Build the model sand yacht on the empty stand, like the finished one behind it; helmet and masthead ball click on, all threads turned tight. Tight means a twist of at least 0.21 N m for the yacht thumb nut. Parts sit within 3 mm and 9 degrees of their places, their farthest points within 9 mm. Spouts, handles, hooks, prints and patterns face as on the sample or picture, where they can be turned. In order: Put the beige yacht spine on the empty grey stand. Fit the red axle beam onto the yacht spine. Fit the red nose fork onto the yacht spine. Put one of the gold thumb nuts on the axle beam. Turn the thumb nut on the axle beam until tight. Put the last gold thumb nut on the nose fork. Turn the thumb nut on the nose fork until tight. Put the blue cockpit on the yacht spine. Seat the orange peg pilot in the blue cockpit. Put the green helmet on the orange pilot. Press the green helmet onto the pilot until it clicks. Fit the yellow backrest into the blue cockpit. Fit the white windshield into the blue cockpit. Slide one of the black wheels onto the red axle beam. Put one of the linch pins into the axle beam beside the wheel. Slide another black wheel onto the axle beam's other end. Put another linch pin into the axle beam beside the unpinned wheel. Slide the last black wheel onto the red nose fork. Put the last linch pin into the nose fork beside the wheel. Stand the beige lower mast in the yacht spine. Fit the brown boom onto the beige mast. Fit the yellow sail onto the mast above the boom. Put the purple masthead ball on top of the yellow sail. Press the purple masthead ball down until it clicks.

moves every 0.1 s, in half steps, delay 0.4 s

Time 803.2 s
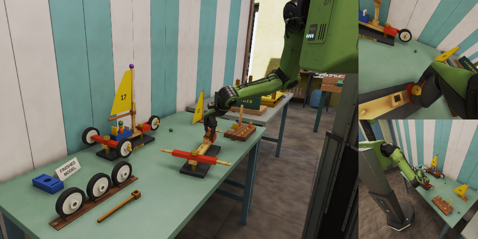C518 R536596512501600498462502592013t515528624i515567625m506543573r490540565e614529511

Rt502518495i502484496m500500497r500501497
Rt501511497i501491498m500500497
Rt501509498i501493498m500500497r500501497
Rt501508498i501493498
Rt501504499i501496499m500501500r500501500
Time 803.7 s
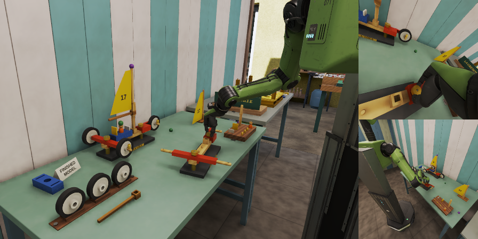C518 R536596512501600498462502592011t515529624i515566624m506543568r490540560e614529511

Rt500501500i500500501m500500502r500500502
Rt500499500i500501500
Rt500497500i500503500r500499501
Rt500496500i500503500
Rt500497500i500503500
Rt500497500i500501500m500500503r500499503
Ri500501500m500500505r500499505
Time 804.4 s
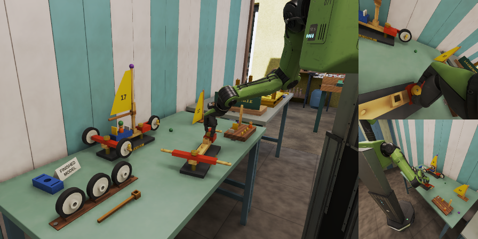C518 R536596512501600498462502592014t515527624i515568625m507543566r490542558e614529511

Rm500500506r500500506
Rr500500504
hold
R500500500m500500501r500500501
Rm500500501r500500501
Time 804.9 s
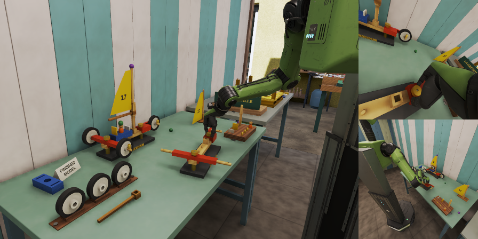C518 R535596512501600498462502592020t515523624i515571625m507543569r490540561e614529511

R500500500500504500500
R500500500500510500500
R500500500500518500500
R500500500500524500500
R500500500500528500500
R498500501500530500500
R500500500499530498500
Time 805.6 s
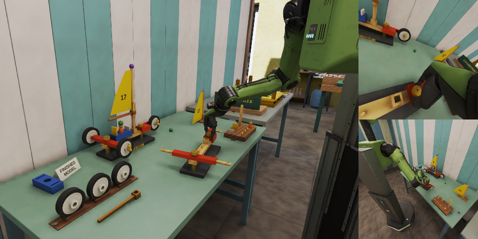C518 R535596512500600498465502594020t515522624i515572625m507543574r490540566e614530511

R500500500499530498500
R500500500500528500500
R500500500500526500500
R500498500502522499500
R500498500502516499500
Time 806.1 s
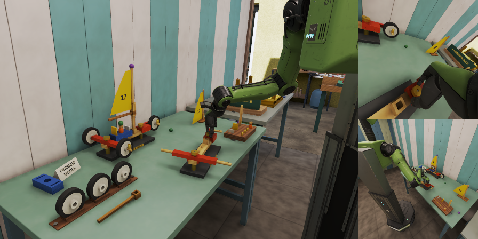C518 R535596512500600497487503599020t515522624i515572625m507543574r490540566e610535506

R500500500500510500500
R500500500500504500500
hold
hold
Rt501501500i500499500
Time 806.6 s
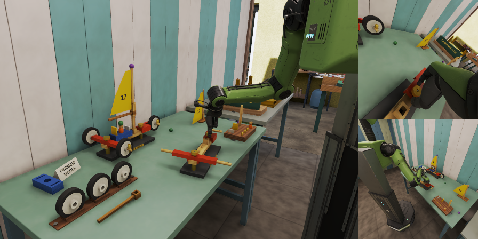C518 R535596512500600498511502599020t515522624i515572625m507543574r490540566e605538503

Rt501503500i500497500
Rt500500501i499500500
Rt500505499i500495499
Rt499500500i500499500
Rt500504499i500496499
Rt501511498i501490498m500500498r500500498
Rt502520494i503481494m500500497r500500497
Rt502521494i503481494m500500497
Rt502519494i503483495m500500497r500500497
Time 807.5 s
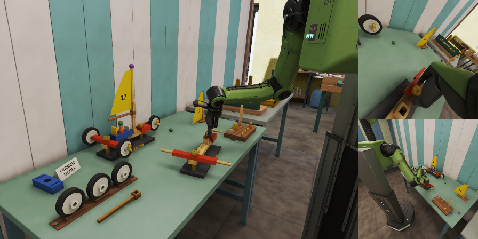C518 R535596512500600498513502599015t515525624i515568625m507543574r490540566e605539502

Ri502484495m500500497r500500497
Rt502521493i502481494m500500497
R500500500i502481493m500500497r500500497
Rm500500497
Rt503522493m500500497r500501497
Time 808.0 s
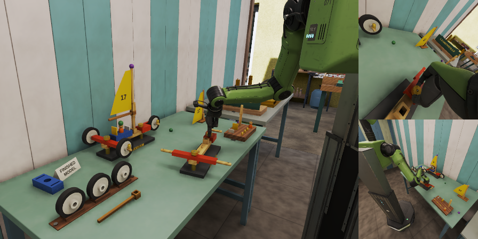C518 R535596512500600498513502599010t515529624i516564624m507543570r490540562e605539502

hold
Rm500501498
Rr500501499
R502500499500504500500
R502500499500510500500
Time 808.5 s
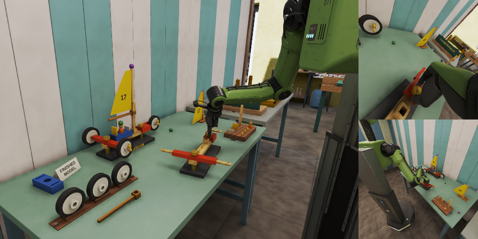C518 R535596512500600498513502599010t515529624i515564624m507543565r490541558e605539502

R500500500500514500500m500501499r500501499
R500500500502516499500
R502500499502516499500
R502500499502514499500
R502500499500512500500
R502500499500510500500
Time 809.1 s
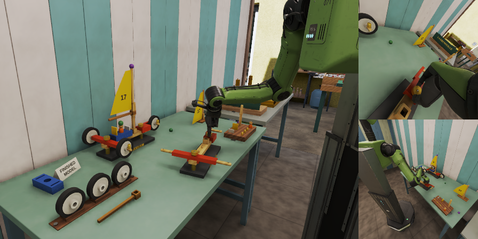C518 R535596512500600498520502598011t514529624i515564624m507545563r490543556e604539501

R502500499500508500500t507522493
R502500499500508500500
R502500499500508500500
R502500499500508500500
R502500499501508498500
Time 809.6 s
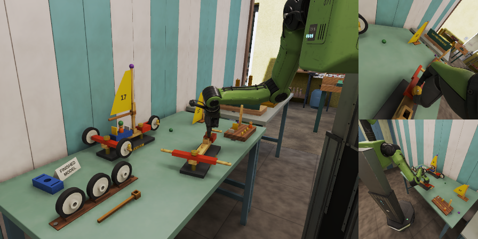C518 R535596512500600499530501595011t512529624i516564624m507545563r490543556e601541500

R502500499501508498500t509522492
R502500499500508500500
R501500498500508500500
R501500498500508500500
R502500499502508499500
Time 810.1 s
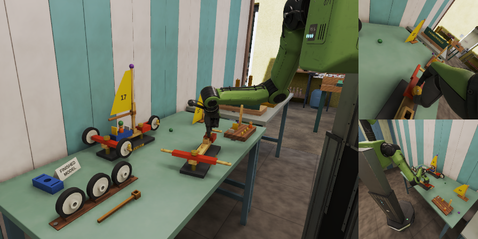C518 R535596512500600500536500593011t511529624i516564624m507545563r490543556e600542499

R502500499502508499500t511522493
R501500498502510499500
R501500498502510499500
R501500498500508500500
R501500498502508499500
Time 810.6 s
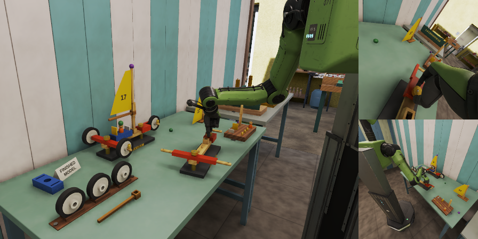C518 R535596513500600501541499591011t511528623i516564624m507545563r490543556e598542498

R501500498502508499500t512523492i502482494
R501500498502506499500
hold
hold
R502500499500502500500t509515496i501488496
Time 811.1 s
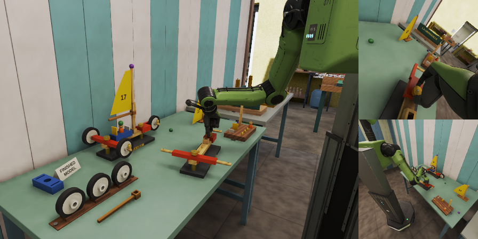C518 R535596512500600501547499588011t512529623i516564624m507545563r490543556e597543497

Rt502504499i500497499
Rt500499500i500501500
Rt500498500i500502500
Rt501497500i500503500
Rt501496500i500503500
Ri500503500
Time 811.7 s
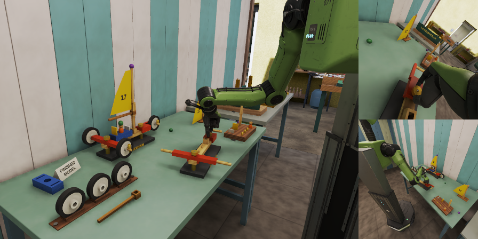C518 R535596512500600502548498588012t512528623i517565625m507545563r490543556e596543497

Rt501497500m500499504r500499503
Rt502498501i499502501m500499506r500499505
Rm500500506r500499506
Ri499501500m499500506r500499506
Rt501500500m499500505r500499505
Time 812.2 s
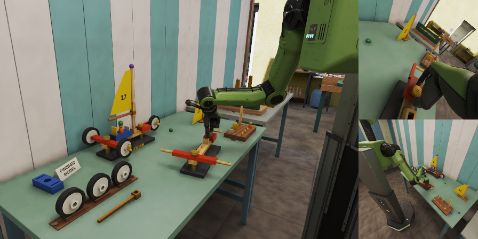C518 R536596512501600502549498587019t512524623i516569625m507545563r490543556e596543497

Rm500499504
R500498500500498500500m500500502r500499502
R500500500500492500500m500500502
R502500501498486501500m500500501
R502500501498478501500
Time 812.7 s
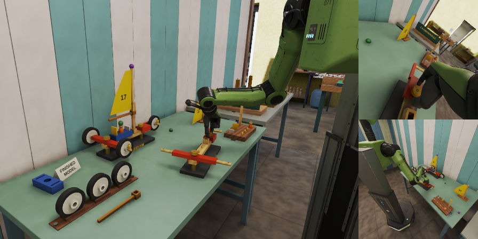C518 R535596512500600502549498587021t514522624i515572625m506544572r490541565e596543497

R501500502496474501500
R500500500496470501500
R499500498496470501500
R500500500498470501500
R500500500498470501500
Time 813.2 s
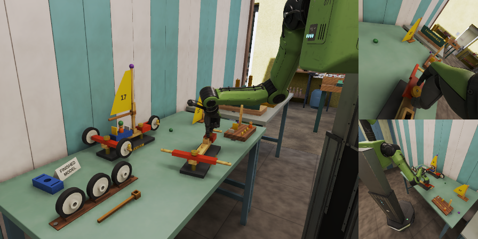C518 R536596513500600500538500593021t514522624i515572625m506544574r490540566e599542498

R500500500498470501500
R500500500498470501500
R500500500500470500500
R500500500500470500500
R500500500500470500500
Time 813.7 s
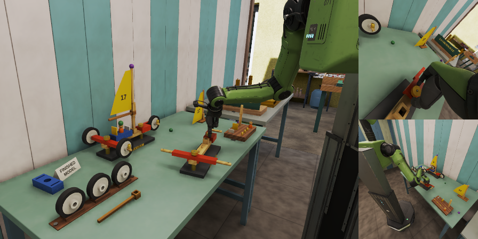C518 R536596513500600498511502599021t514522624i515572625m506544574r490540566e605539502

R499500498501470502500
R499498498501470502500
R501500498500470500500
R500500500502470499500
R500500500501470502500
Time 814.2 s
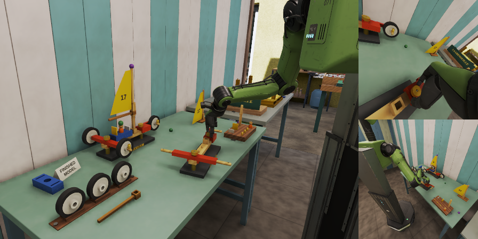C518 R536596513501600498483502599021t514522624i515572625m506544574r490540566e610534507

R500500500501470502500
R501500498500470500500
R500500500502470499500
R500500500501472502500
R500500500501472502500
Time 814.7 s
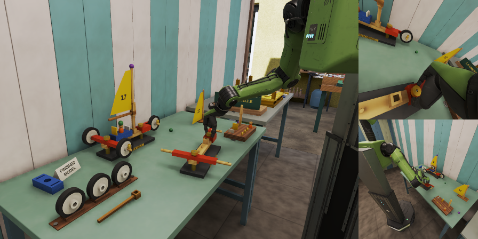C518 R536596513500600499457501590021t514522624i515572625m506544574r490540566e615528512

R500500500500474500500
R501500498500480500500
R501500498500486500500
hold
hold
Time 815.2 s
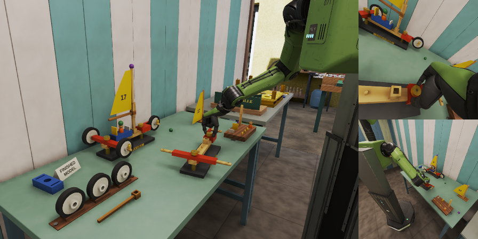C518 R536596513500600500434500575021t514522624i515572625m506544574r490540566e617520518

Rt501501500
R498500499t501503500i500498500
Rt501510498i501491498m500500498r500501498
Rt500504500i500496500m500500501r500501500
Rt500501500i499500500m500500501r500500501
Rt500508499i500494499m500500499r500500499
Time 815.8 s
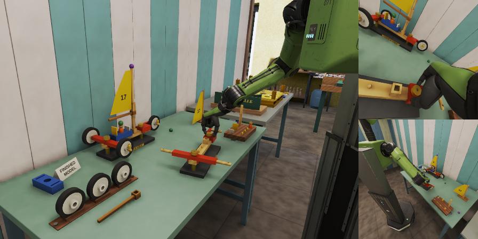C518 R536596512500600500428500570021t515522624i515572625m506544574r490540566e617517520

Rt501518495i502483495m500500497r500500497
Rt502522493i503479493m500500497
Rt502519494i503483495m500500497r500500497
Rt502520494i503482494m500500497r500500497
Rt502521493i503481494m500500497
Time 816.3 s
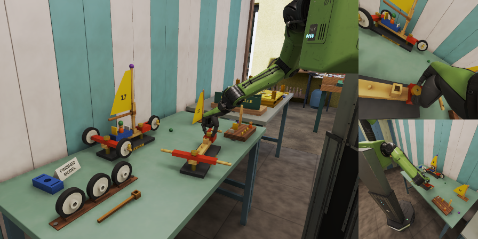C518 R535596512500600500428500570013t515527624i515567625m506543574r490540566e617517520

Ri502480493m500500497r500500497
Ri503480493m500500497
Rt501522492m500500497r500501497
hold
Rm500501497r500501498
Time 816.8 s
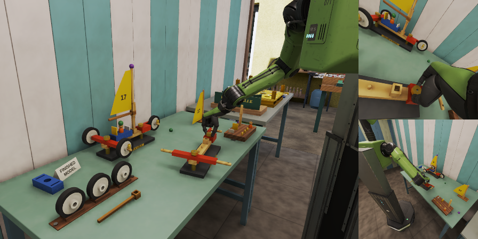C518 R536596512500600500428500570010t516529624i516565624m507543569r490541560e617517520

hold
R500500500500506500500
R500500500500510500500m500501499r500501499
R499500498500514500500
R499500498500514500500
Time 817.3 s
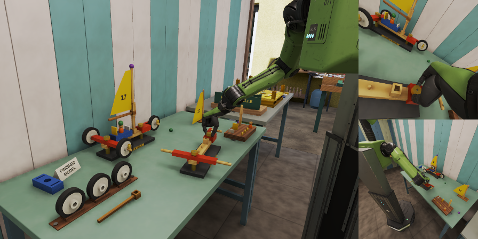C518 R536596512500600500428500570010t516529624i516565625m507544565r490542557e617517520

R500500500500514500500
R500500500500514500500t504521493
R500500500500512500500
R500500500500508500500
R500500500500506500500
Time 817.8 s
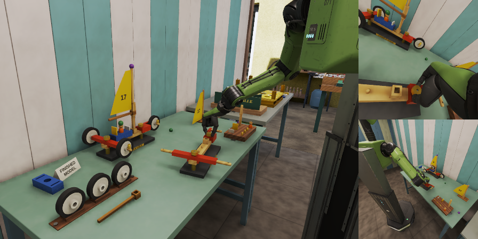C518 R536596512500600500435500576010t514530624i517565625m507545562r490543555e617520518

R500500500500506500500
R500500500500508500500t506522492
R500500500500508500500
R500500500499508498500
R500500500499508498500
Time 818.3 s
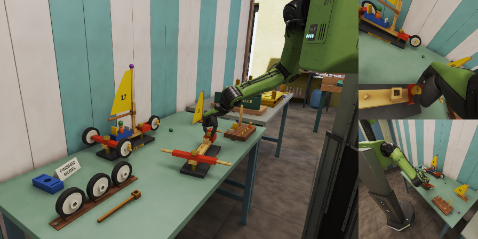C518 R535596512500600499442501582010t513529624i517564625m507545562r490543555e616523516

R500500500500506500500t508522492i501481493
R500500500500506500500
R500500500500508500500
R500500500500508500500
R502500499500508500500
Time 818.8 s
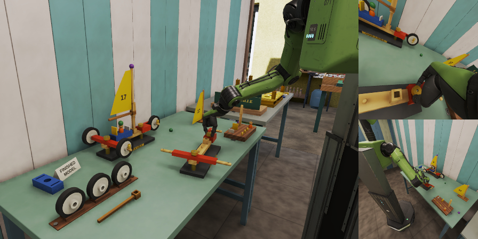C518 R535596512500600499448501585010t513529624i517564625m507545562r490543555e616525514

R502500499500508500500t510523492i503482494
R502500499500508500500
R500500500500508500500
hold
hold
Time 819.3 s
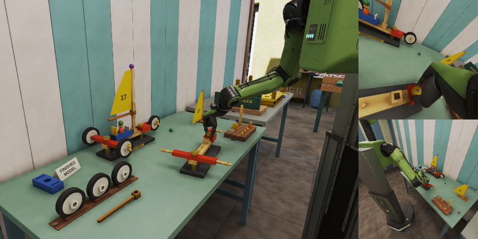C518 R535596512500600499452501588011t512529624i515564624m507545562r490543555e615526513

R500500500500504500500t512523492
R500500500499508498500
R499500498499508498500
R499500498500508500500
R500500500500508500500
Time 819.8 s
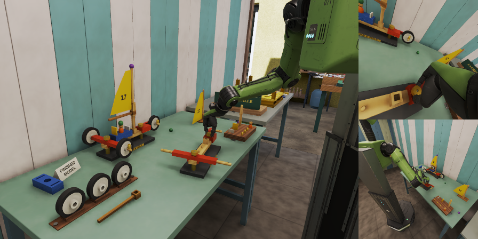C518 R535596512500600499456501590011t512529623i517564624m507545562r490543555e615527512

R500500500500508500500
R500500500500508500500
R499500498500508500500t513523492
R499500498500508500500
R500500500500508500500
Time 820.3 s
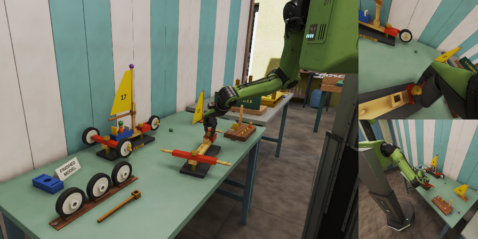C518 R535596512501600498461502592011t512529624i517564625m507545562r490543555e614529511

R500500500500510500500t514523492
R499500498500510500500
R499500498500508500500
R500500500500508500500
hold
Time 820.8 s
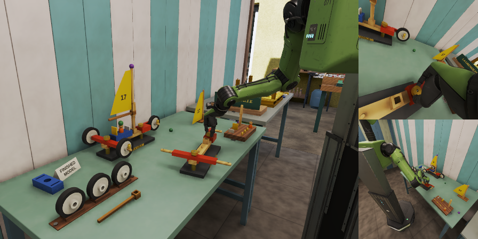C518 R535596512500600498467502594011t512529624i517564625m507545562r490543555e614530510

hold
Rt511518495i500486496
Rt504506499i500495499
Rt500499500i500501500
Rt501498500i501502500
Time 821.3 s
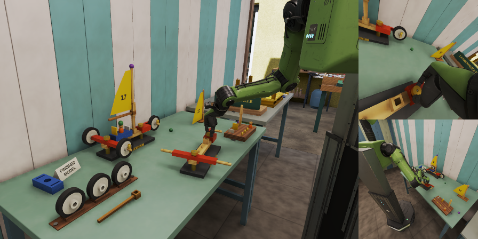C518 R535596512500600498472502596011t513529624i517564625m507545562r490543555e613531509

Rt501497500i500503500
Rt501496500i500504500
Rt501495500i499506500m500499505r500498505
Rt502497500i499504500m500498507r500499505
Rm500499508r500499505
Rm500500506r500499506
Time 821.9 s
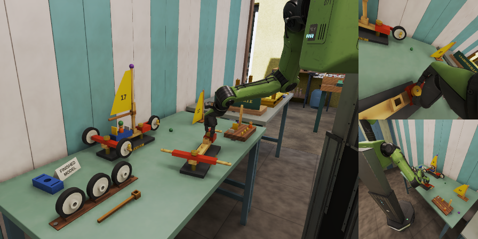C518 R535596512500600498473502596016t513525624i517567625m507545562r490543555e613531509

Ri499500500m500500505
Rr500499504
hold
R499496498
R501480498502500501500
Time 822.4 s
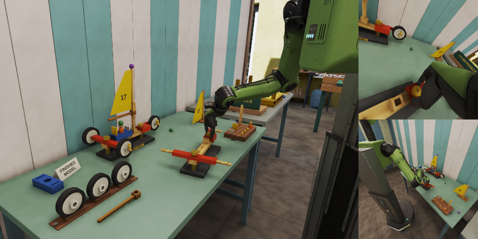C518 R535596512500600498473502596021t515522624i516572625m507544572r490541563e613531509

R501462502507502502500
R492450515511510503500
R479450529514520504500
R470460542512528507500
R467472553512532507500
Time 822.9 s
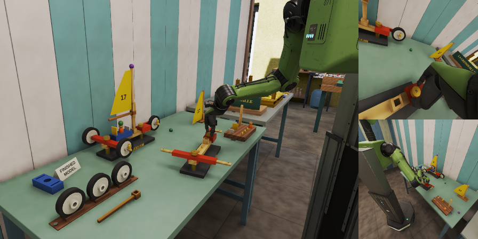C518 R535594512500600499473501596021t515522624i515572625m507543574r490540566e613531510

R467478559512536507500
R469482559510536507500
R472484556508536508500
R476484554508536508500
R477482552508536508500
